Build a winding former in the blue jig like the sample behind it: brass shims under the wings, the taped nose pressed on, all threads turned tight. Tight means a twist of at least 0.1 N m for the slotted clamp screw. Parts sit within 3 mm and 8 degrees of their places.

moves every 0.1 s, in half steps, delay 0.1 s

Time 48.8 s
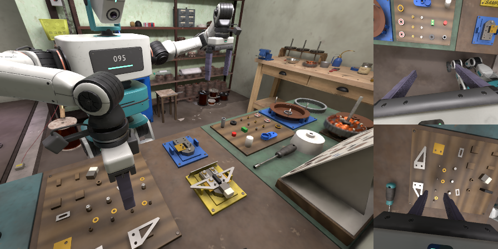C531 R463596314500600500451500587051e389521326 L539560459500600500426500433128e528527525

R453516399500498500500
R463520420e496510498
R477522448498498502500e502508500
R487522469
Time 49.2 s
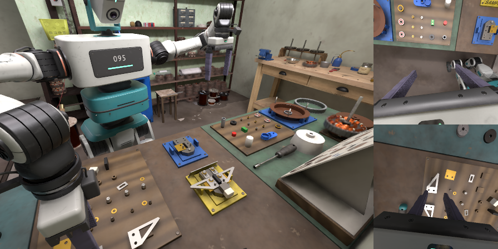C531 R453599292500600502450499587051e386525324 L539560459500600500426500433128e528527525

R495518486
R498512496
hold
hold
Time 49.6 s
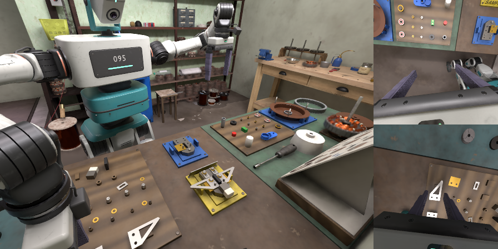C531 R451603288500600500449500586051e386527324 L539560459500600500426500433128e528527525

hold
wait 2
R504508500
R508516501
R506526501
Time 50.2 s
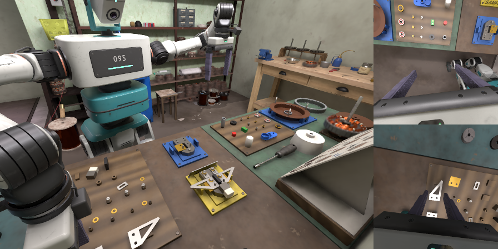C531 R451604288500600500450500586051e386527324 L539560459500600500426500433128e529527525

R502530500
R500524500
R500514500
hold
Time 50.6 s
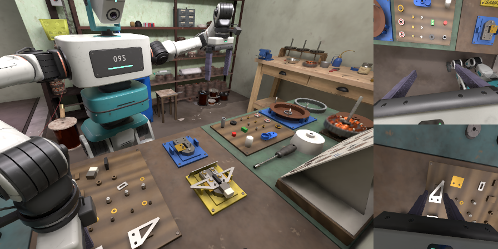C531 R452609288500600500450500586051e388530324 L539560459500600500426500433128e528527525

hold
R500500500500500498460
R500500500500500498460
R500500500500500500460
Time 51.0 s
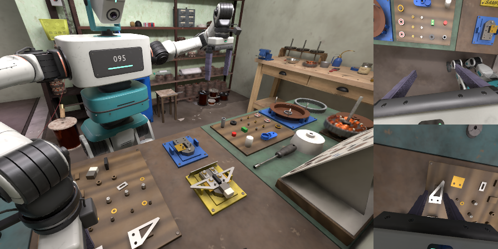C531 R452610288500600500450500586051e387530324 L539560459500600500426500433128e528527525

hold
R500500500500500500460
hold
hold
hold
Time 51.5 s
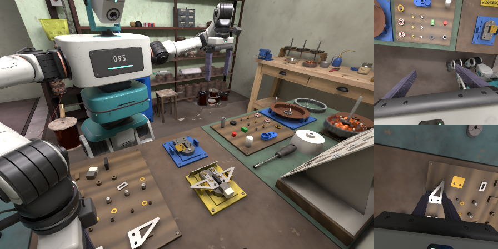C531 R452610288500600500450500586040e387530324 L539560459500600500426500433128e528527525

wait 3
R500492500
R500484500
R500472500
R500464504
R507458517
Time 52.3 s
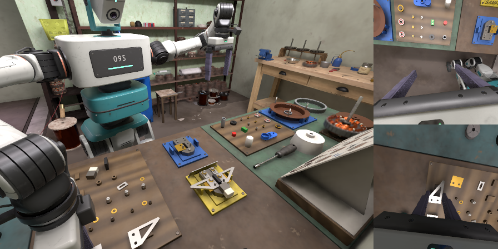C531 R452607288500600500450500586040e387529324 L539560459500600500426500433128e528527525

R517456536
R530462565
R542472590
R551480607500502502500e521472510
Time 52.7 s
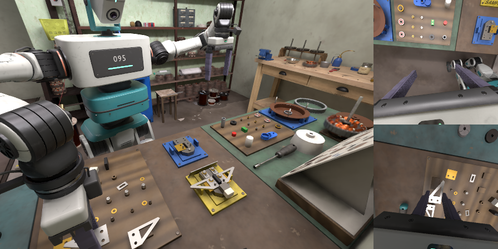C531 R455598296501600500450500586040e386524325 L539560459500600500426500433128e529527525

R554486615
R556492617
R554496617
R554496617502500498500
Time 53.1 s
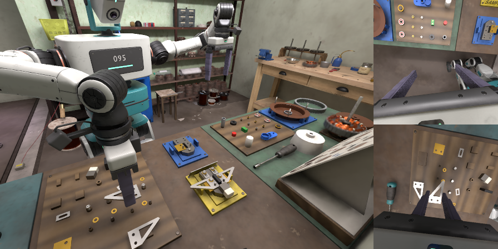C531 R467595320499600499450500587040e393519327 L539560459500600500426500433128e528527525

R554498619502502498500e558486523
R554502619e566486530
R556504617e571488536
R556506615
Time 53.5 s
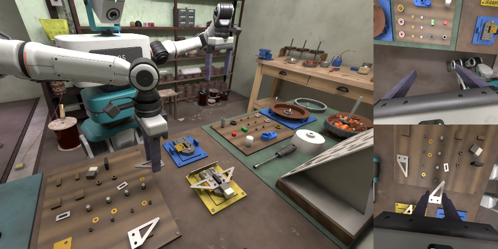C531 R479595346500600500451500587040e406516332 L539560459500600500426500433128e529527525

R552510613
R545516598
R537518580500502500500
R525520552
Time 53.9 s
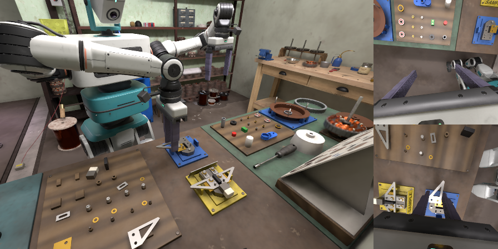C531 R490597370500600500451500587040e422516342 L539560459500600500426500433128e529527525

R513522529
R505516510502500498500
R502510502
hold
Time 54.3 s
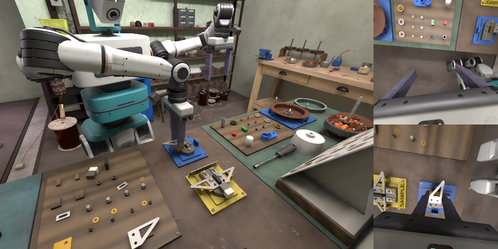C531 R494601378500600500452500588040e428518346 L539560459500600500426500433128e528527525

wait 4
R500500500
R500502500
R502506500
R502508500
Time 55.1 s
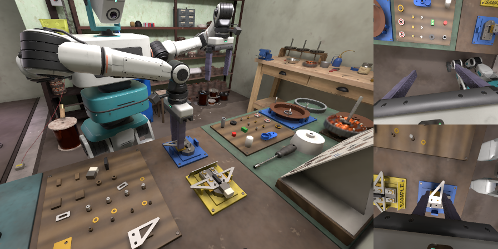C531 R494602378500600500452500588040e428519346 L539560459500600500426500433128e528527525

R500510500
R498510500
R500512500
R500512500
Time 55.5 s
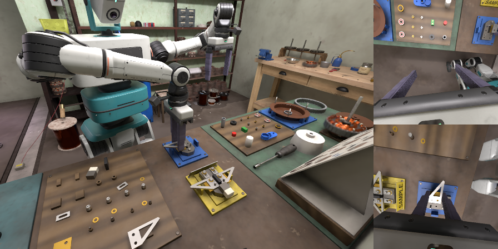C531 R494604378500600500452500588040e428520346 L539560459500600500426500433128e528527525

R500510500
R498506500
hold
hold
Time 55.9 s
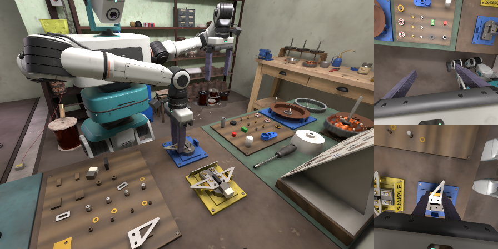C531 R494606378500600500452500588040e428521346 L539560459500600500426500433128e528527525

R500500500500500500510
R500500500500500500505
hold
hold
hold
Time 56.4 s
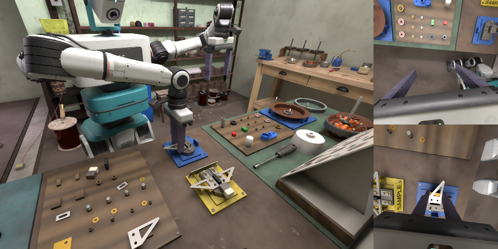C531 R494606378500600500452500588049e428521346 L539560459500600500426500433128e528527525

R500496500
R500492500
R500484500
R500476500500498500480
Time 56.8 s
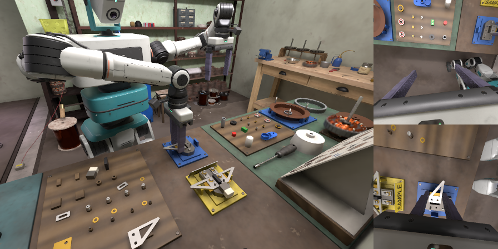C531 R494605378500600500452500588045e428520346 L539560459500600500426500433128e528527525

R495470493500494500500
R487470485500490500500
R473474465500482500500
R458480448500476500500
